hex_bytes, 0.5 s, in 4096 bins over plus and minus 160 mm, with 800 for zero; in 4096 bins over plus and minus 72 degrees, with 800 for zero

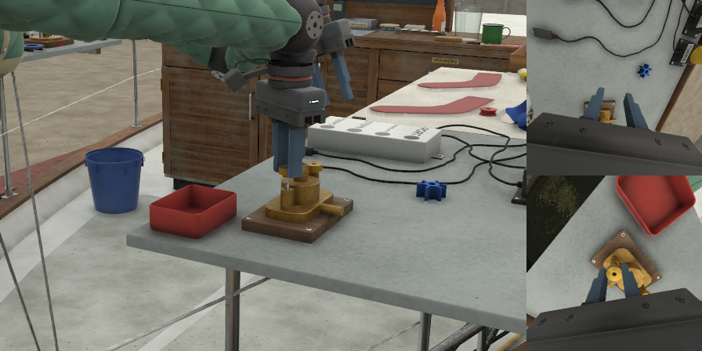R 41 324 1106, 0 100 0, -56 0 83, 25. L 128 264 1336, 32 93 -15, 80 -36 -48, 36. Camera 424, 0 29 96, 100 -2 0

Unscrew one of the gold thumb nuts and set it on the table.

5284F37B780A7FEC1AFF6803801802800800800AD4
